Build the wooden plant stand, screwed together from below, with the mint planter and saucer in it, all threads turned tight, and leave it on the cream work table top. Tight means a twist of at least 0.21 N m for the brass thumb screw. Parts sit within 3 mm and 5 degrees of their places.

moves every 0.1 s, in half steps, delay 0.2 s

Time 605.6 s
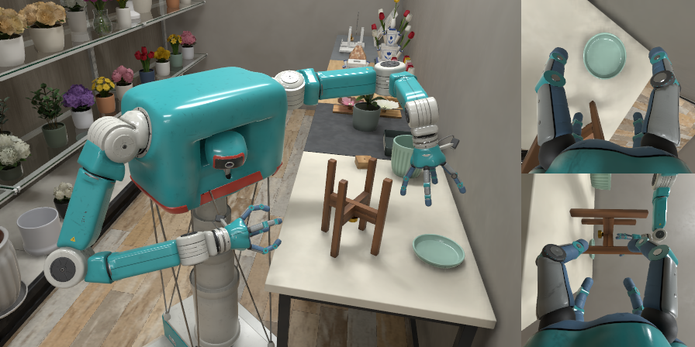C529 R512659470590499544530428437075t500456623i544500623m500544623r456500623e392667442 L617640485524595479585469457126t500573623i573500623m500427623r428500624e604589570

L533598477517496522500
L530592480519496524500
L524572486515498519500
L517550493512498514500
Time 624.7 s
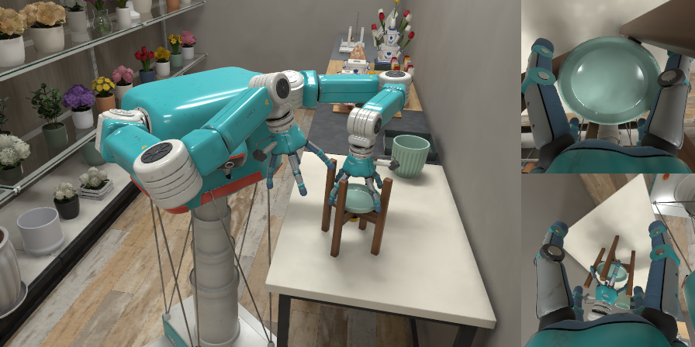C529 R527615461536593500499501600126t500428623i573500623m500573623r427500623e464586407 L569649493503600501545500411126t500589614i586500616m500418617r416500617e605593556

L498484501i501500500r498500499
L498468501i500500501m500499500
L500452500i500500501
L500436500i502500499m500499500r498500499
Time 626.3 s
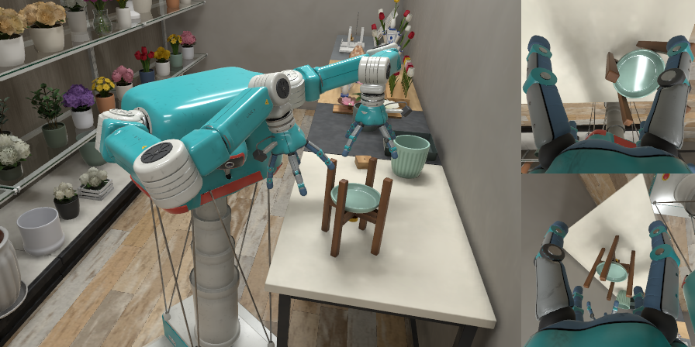C529 R527615461536593500499501600126t500428623i573500623m500573623r427500623e464586407 L581621513510600498551493414126t500589614i589500614m500411614r411500614e600578583

L566514583500492493500
L568516582501494494500r500500499
L568520579501494494500r498500499
L570522578
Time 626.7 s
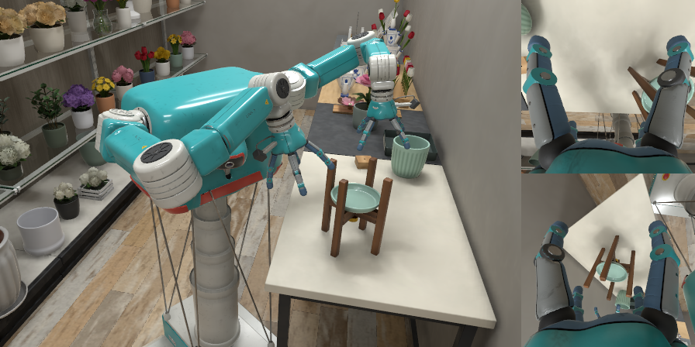C529 R527615461536593500499501600126t500428623i573500623m500573623r427500623e464586407 L595625532515599498555490417126t500589614i589500614m500411614r409500613e588574606

L570522578502496499500r498500499e455486538
L568522579502494499500r498500499
L567526578502494499500r498500499
L565528581501496502500
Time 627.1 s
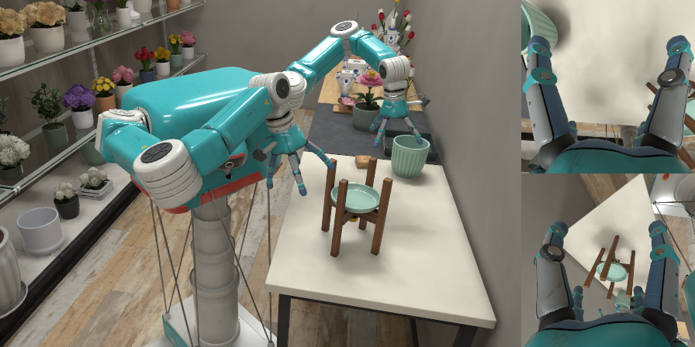C529 R527615461536593500499501600126t500428623i573500623m500573623r427500623e464586407 L610630548517599499558489419126t500589614i589500614m500411614r409500614e576569617

L564526583501496504500r498500499
L562526584502496506500
L557528584502496506500r498500499
L554530587500498507500
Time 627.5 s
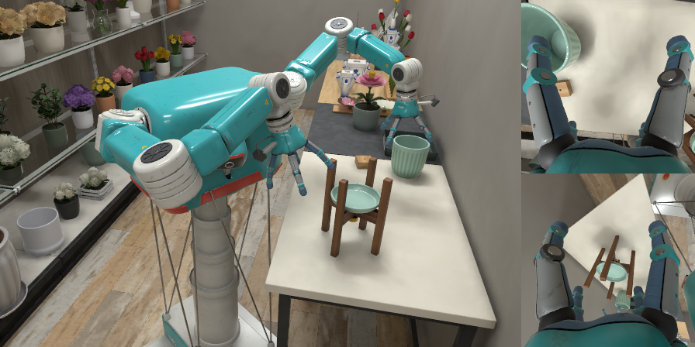C529 R527615461536593500499501600126t500428623i573500623m500573623r427500623e464586407 L625636566515599500561491421126t500589614i589500614m500411614r408500612e571567620

L549530590500498510500
L544528589499496513500
L538526581499496513500r501500500
L526520560500498510500r501500501
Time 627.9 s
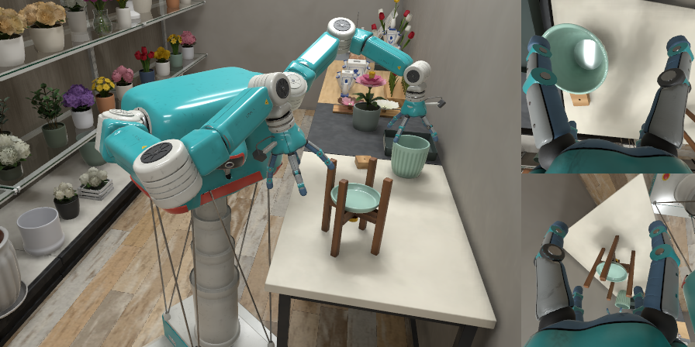C529 R527615461536593500499501600126t500428623i573500623m500573623r427500623e464586407 L637643584508600500563495423126t500589614i589500614m500411614r407500611e573568620

L514514539r502500502
L505510518501500502500r502500502
L502504506r499500500
L501500502500500500500
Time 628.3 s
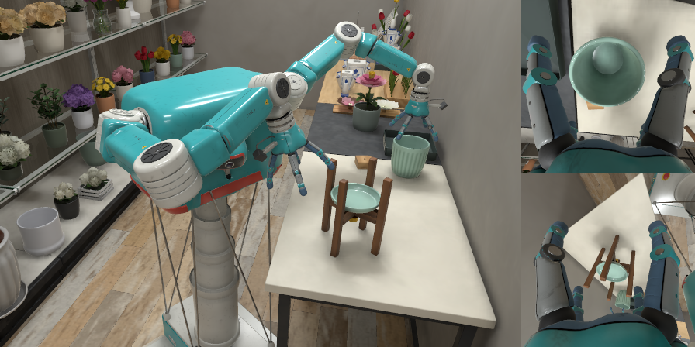C529 R527615461536593500499501600126t500428623i573500623m500573623r427500623e464586407 L643648597500600500565499424126t500589614i589500614m500411614r407500612e577571618

hold
hold
hold
L499500498
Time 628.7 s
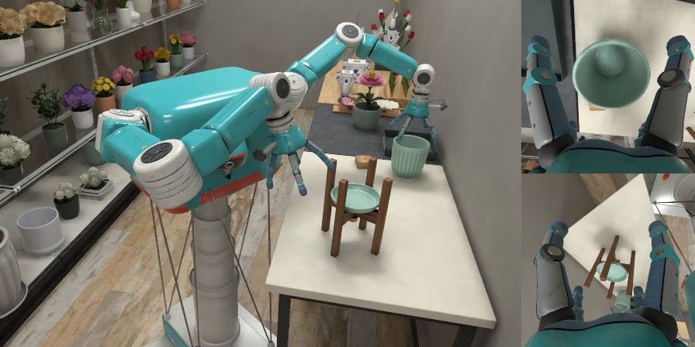C529 R527615461536593500499501600126t500428623i573500623m500573623r427500623e464586407 L643649598500600500565500424126t500589614i589500614m500411614r408500612e577571617

L499502498
L499506498
L498506497
L499508496
L499508496
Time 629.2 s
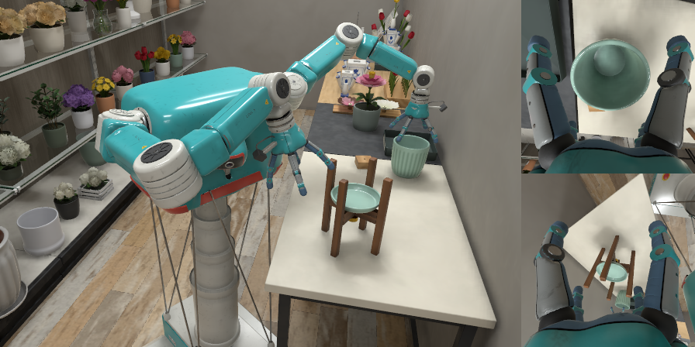C529 R527615461536593500499501600126t500428623i573500623m500573623r427500623e464586407 L643651597500600500565500424126t500589614i589500614m500411614r408500612e577571617

L499508498
L498508501
L498510501
L498510501
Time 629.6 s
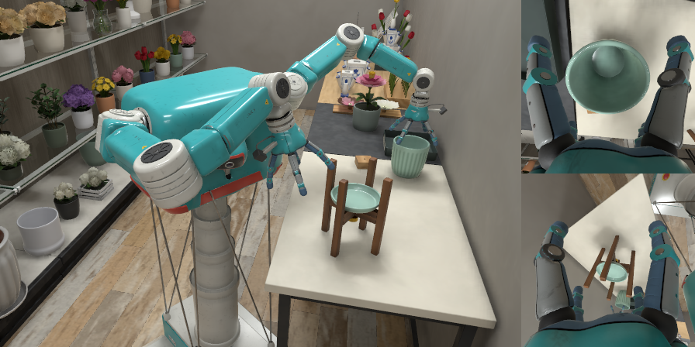C529 R527615461536593500499501600126t500428623i573500623m500573623r427500623e464586407 L643653597500600500565500424126t500589614i589500614m500411614r408500612e578572617

L500508500
L500508500
L498510501
L498510501
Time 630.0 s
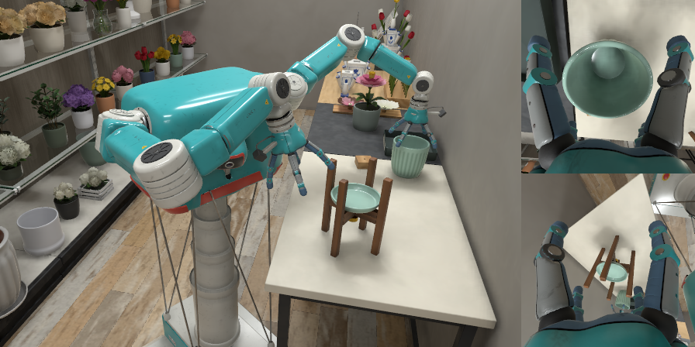C529 R527615461536593500499501600126t500428623i573500623m500573623r427500623e464586407 L643655596500600500565500424126t500589614i589500614m500411614r408500612e579572616

L500508500
L500508500
L498508501
L498506501
